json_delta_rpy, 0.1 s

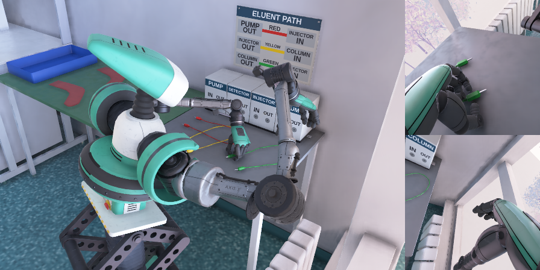R 453 -258 1131, 0 0 -100, 100 0 0, 96, tips 15 -12 123, 21 106 124, 4 106 125, -13 107 122, -28 104 102. L 499 80 796, -24 4 -97, 20 98 -1, 14, tips 17 -26 106, 17 -67 108, 6 -43 74, -10 -40 66, -22 -39 60. Base. Camera -300 -895 1677, 47 71 -52, 84 -55 2

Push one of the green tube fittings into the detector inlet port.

{"left": {"position": {"x": -0.1, "y": -0.6, "z": 1.5}, "grip": 0.07, "thumb": {"thumb_x": 0.2, "thumb_y": -2.6, "thumb_z": -0.2}, "index": {"index_x": 0.0, "index_y": 2.5, "index_z": 0.0}}}
